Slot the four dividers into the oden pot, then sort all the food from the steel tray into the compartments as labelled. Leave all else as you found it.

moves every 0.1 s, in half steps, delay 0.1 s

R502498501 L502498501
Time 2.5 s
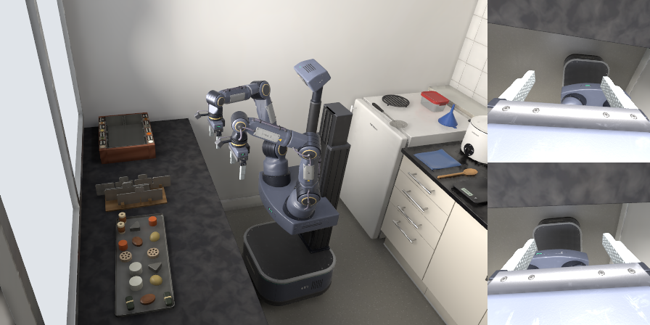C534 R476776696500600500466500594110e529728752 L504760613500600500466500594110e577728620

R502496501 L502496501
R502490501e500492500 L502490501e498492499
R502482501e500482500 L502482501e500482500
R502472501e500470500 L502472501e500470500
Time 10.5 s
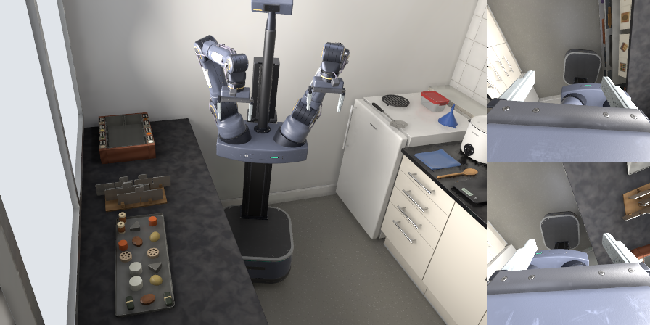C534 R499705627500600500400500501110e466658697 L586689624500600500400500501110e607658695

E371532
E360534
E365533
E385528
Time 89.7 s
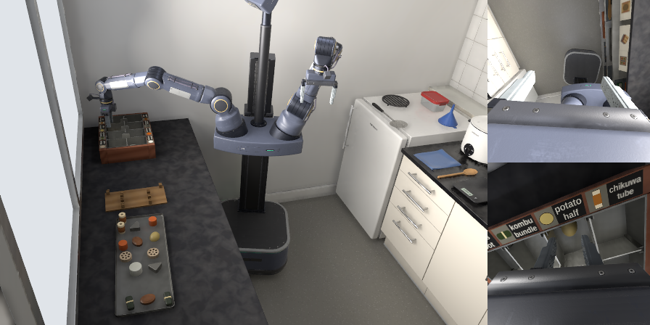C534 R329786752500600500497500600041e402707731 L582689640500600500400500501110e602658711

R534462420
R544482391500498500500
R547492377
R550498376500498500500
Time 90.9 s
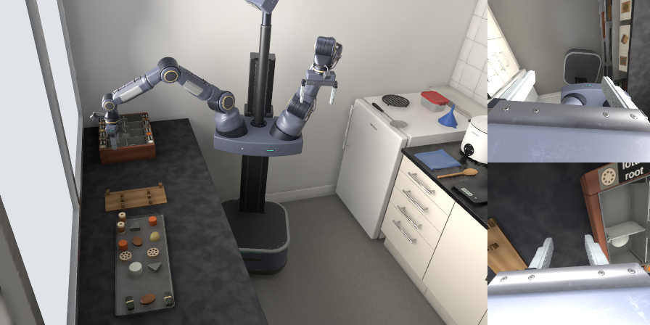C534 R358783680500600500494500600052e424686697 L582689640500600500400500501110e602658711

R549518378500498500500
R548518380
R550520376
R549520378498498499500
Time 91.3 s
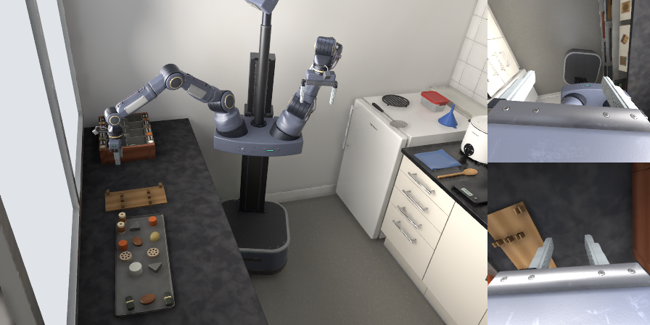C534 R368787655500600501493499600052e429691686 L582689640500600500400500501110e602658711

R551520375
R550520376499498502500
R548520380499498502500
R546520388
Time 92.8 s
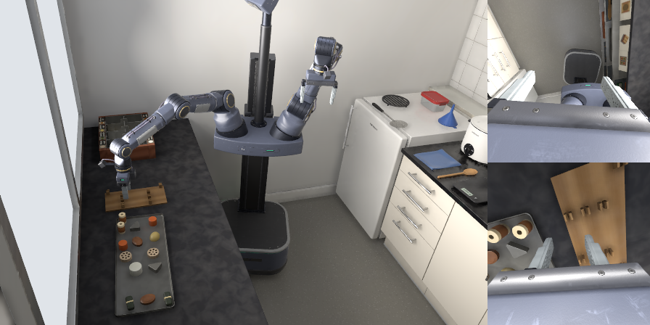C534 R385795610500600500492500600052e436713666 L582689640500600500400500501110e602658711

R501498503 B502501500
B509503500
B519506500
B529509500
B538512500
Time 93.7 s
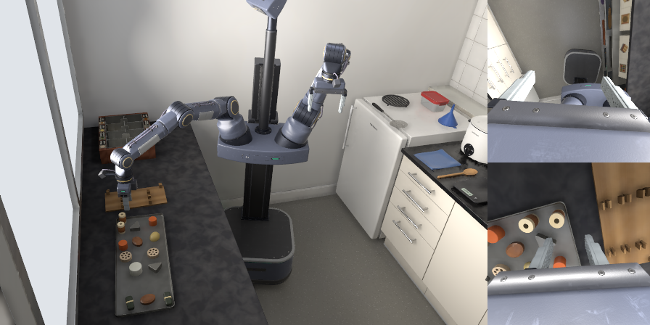C534 R393795585500600500492500600052e444714638 L589689615500600500400500501110e611658682

B567521500
B569522500
B567521500
B565521500
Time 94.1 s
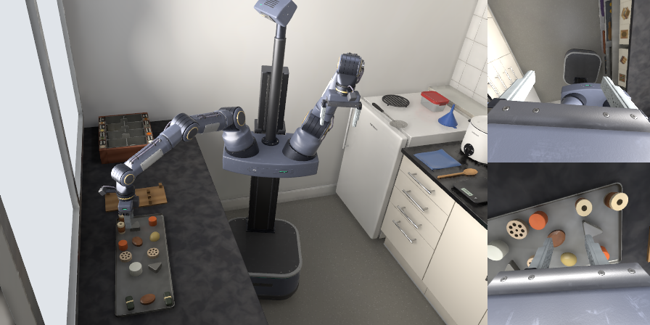C534 R401795557500600500492500600052e453714610 L598690587500600500400500501110e619658654

B562520500
B557519500
B551516500
B544514499
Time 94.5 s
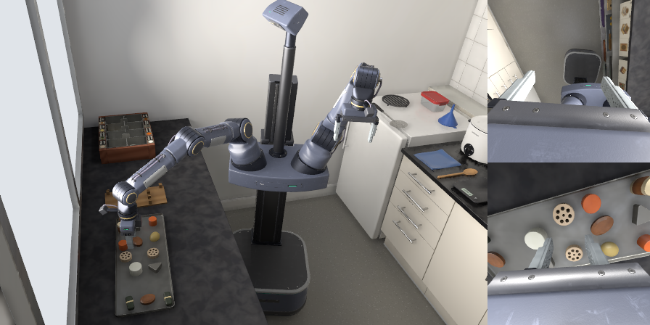C534 R409795532500600500492500600052e460713586 L606689562500600500400500501110e627658631

B536511499
B526508500
B515505501
hold
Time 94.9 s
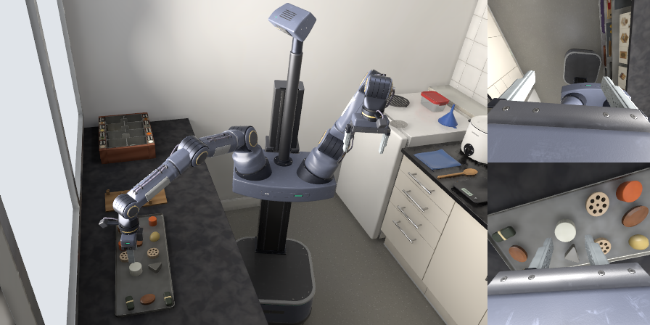C534 R413795518500600500492500600052e463713574 L610690548500600500400500501110e630658619

hold
hold
hold
hold
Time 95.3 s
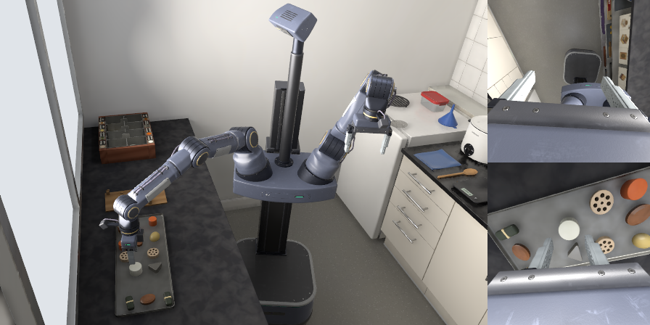C534 R413795519500600500492500600052e463713574 L610689549500600500400500501110e630658619

hold
hold
R502516504
R504538505
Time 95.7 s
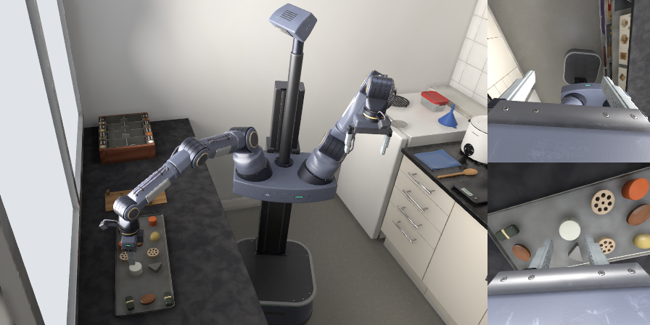C534 R413795518500600500492500600052e463714574 L610689548500600500400500501110e630658619

R504560505
R502566504
R502558504
R503540502
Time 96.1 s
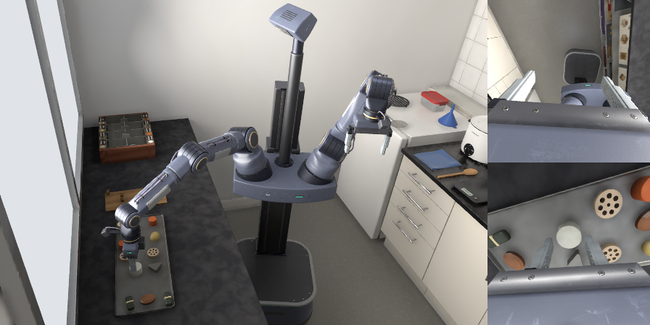C534 R413808519500600500492500600052e462721573 L610689548500600500400500501110e630658619

R502516501
hold
hold
R502498501500500500497
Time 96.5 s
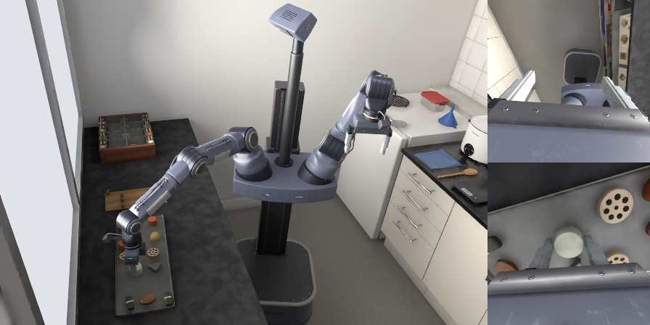C534 R414811519500600500492500600052e462722573 L610689548500600500400500501110e630658619

R502498501500500500496
hold
hold
hold
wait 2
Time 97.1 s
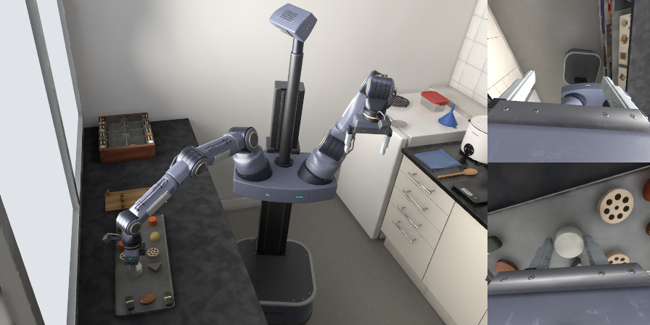C534 R414812519500600500492500600052e462723573 L610689548500600500400500501110e630658619

R502498504500500500497
hold
R501498503500500500497
hold
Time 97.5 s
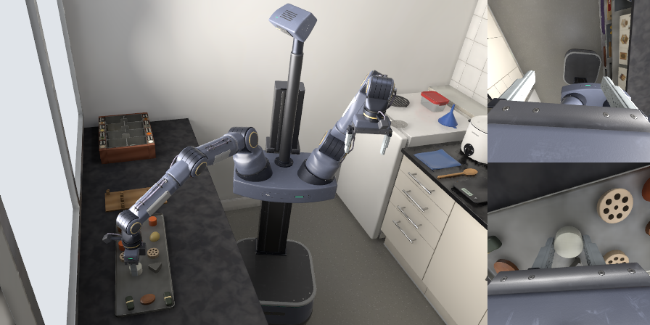C534 R414812519500600500492500600045e462723573 L610689548500600500400500501110e630658619

hold
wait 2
R503476502500500500496
R503454502500500500509
R501430503
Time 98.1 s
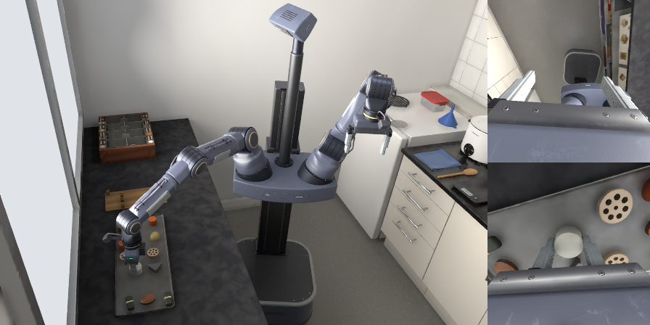C534 R414809519500600500492500600044e463720573 L610689548500600500400500501110e630658619

R500424512
R496438539500498500500
R490458575
R483476610500498500500
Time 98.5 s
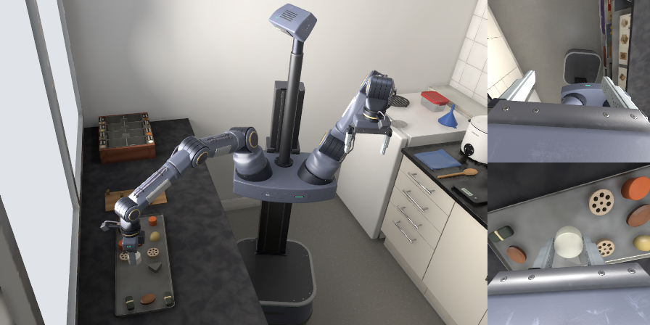C534 R413796524500600500491500600045e463706577 L610689548500600500400500501110e630658619

R482482625500496500500
R481484634500496500500
R481486634500496500500
R478486639502496501500
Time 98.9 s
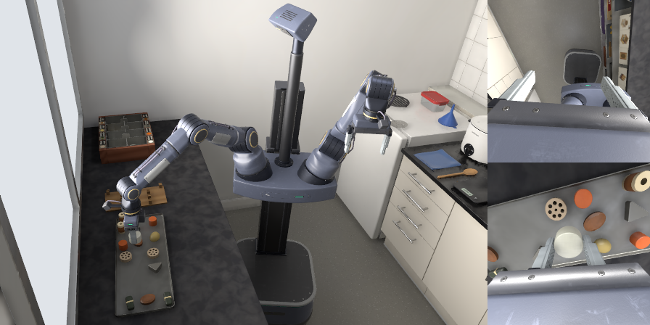C534 R408793549500600499489501599045e461690590 L610689548500600500400500501110e630658619

R481486634502496501500
R481486634500496500500
R480486636500496500500
R479486633
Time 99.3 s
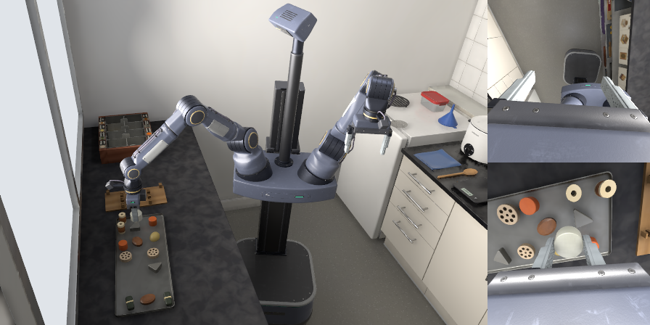C534 R403790577500600499485501599045e458681604 L610689548500600500400500501110e630658619

R480486631501496498500
R479484638501496498500
R481486634500496500500
R480486631502496501500
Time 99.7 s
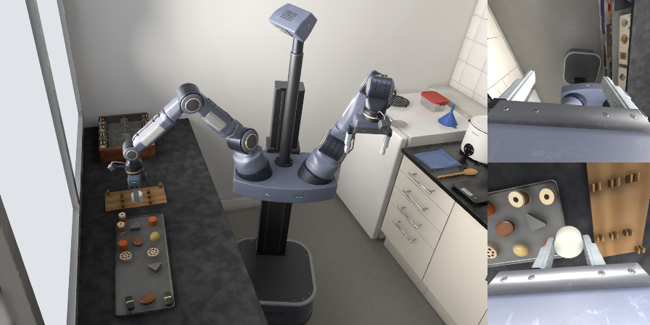C534 R398788605500600499483501599045e455676617 L610689548500600500400500501110e630658619

R481486634502496501500
R481486634
R480486636500496500500
R479484638500496500500
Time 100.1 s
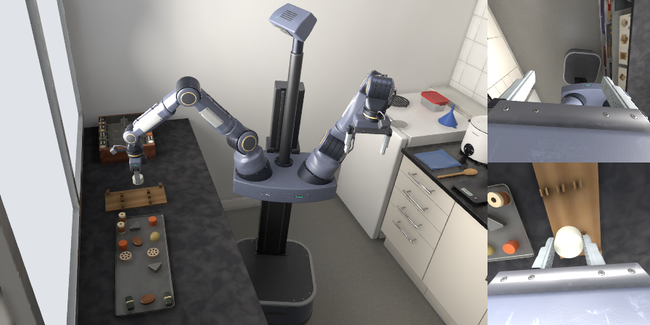C534 R394786632500600500481500598045e452676627 L610689548500600500400500501110e630658618

R478486635500496500500
R481486634502496501500
R481486634502496501500
R481488634500496500500
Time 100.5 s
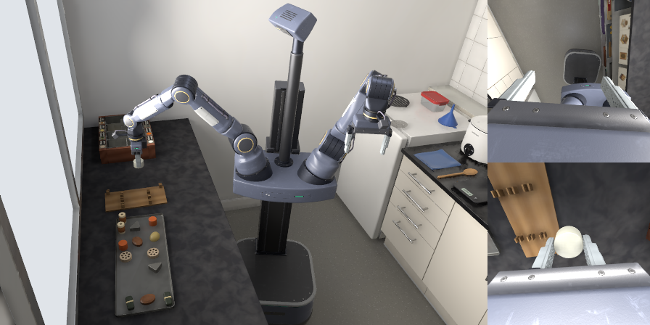C534 R389783659500600500477500597045e447680636 L610689548500600500400500501110e630658618

R479488638500496500500
R479490633
R481490634502496501500
R481494634
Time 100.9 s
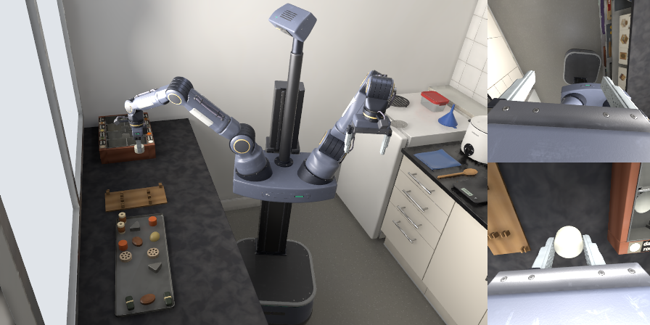C534 R384781687501600500475500597045e440689648 L610689548500600500400500501110e630658618

R481496634499496502500
R482500628499496502500
R483504615
R487514583502498501500
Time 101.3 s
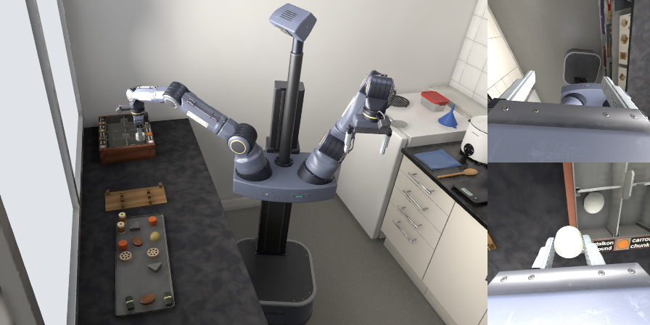C534 R379781714500600499472501596045e435703667 L610689548500600500400500501110e630658618

R493520549
R496514519
hold
hold
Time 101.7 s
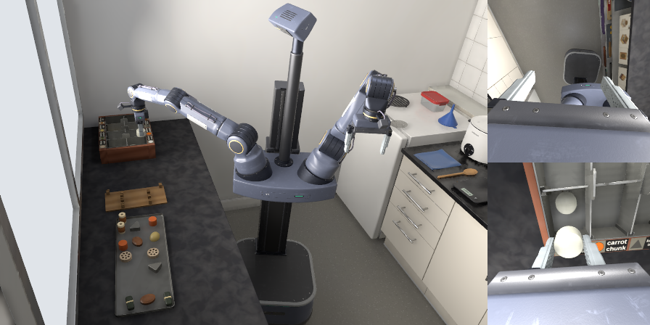C534 R378784724500600500471500596045e435710673 L610689548500600500400500501110e630658618

hold
hold
R501498498
R502498497
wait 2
